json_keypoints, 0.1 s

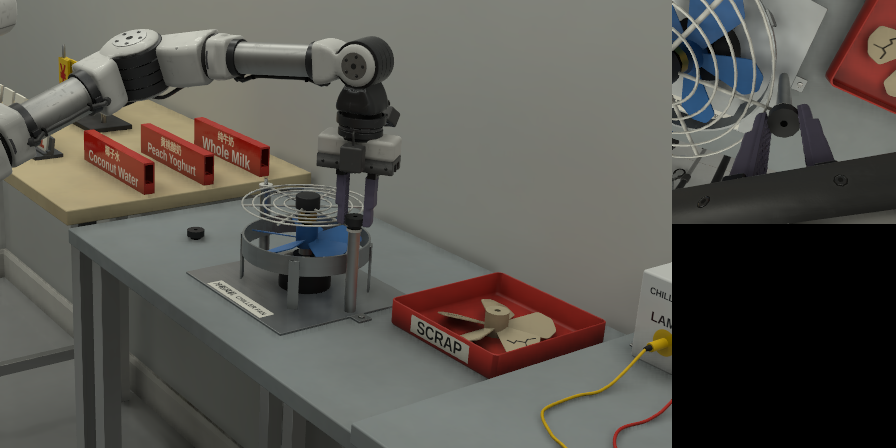R 643 -425 152, 0 0 -100, 28 -96 0, 27. Camera -665 -1216 667, 80 50 -33, 55 -84 5
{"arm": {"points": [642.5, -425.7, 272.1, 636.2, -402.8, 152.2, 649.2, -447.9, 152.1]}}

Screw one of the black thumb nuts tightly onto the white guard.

{"arm": {"points": [643.3, -425.3, 272.1, 647.3, -406.6, 152.2, 639.9, -443.5, 152.1]}}
